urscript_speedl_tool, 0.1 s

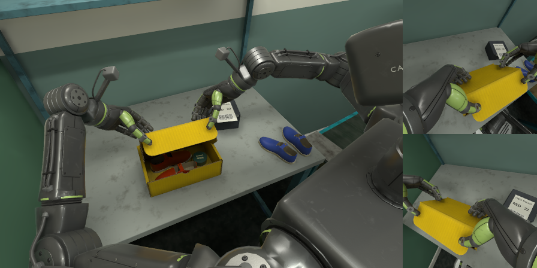R 6 464 517, -41 70 -58, -49 37 79, 67, tips 15 5 125, 21 87 125, 4 87 125, -13 89 121, -27 84 110. L -146 464 460, 70 70 -15, 18 -37 -91, 69, tips 15 -5 125, 21 -89 126, 4 -88 126, -13 -88 121, -27 -91 108. Base. Camera 657, 0 71 71, 100 -1 0

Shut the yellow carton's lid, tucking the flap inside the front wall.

speedl(in_tool([-0.015, -0.003, 0.017, -0.31, -0.03, -0.32]), a=5) # right
rq_move(108) # right
set_thumb([0.000, -0.020, -0.006]) # right
set_index([0.000, 0.000, 0.000]) # right
set_middle([0.000, 0.000, 0.000]) # right
set_ring([0.000, 0.000, 0.000]) # right
set_little([0.001, -0.022, -0.001]) # right
speedl(in_tool([-0.017, -0.002, 0.019, 0.31, -0.04, 0.31]), a=5) # left
rq_move(87) # left
set_thumb([0.000, 0.049, -0.001]) # left
set_index([-0.004, 0.031, 0.000]) # left
set_middle([0.000, 0.000, 0.000]) # left
set_ring([0.000, -0.033, 0.000]) # left
set_little([0.000, 0.021, 0.001]) # left
set_base([0.000, 0.000, 0.00])
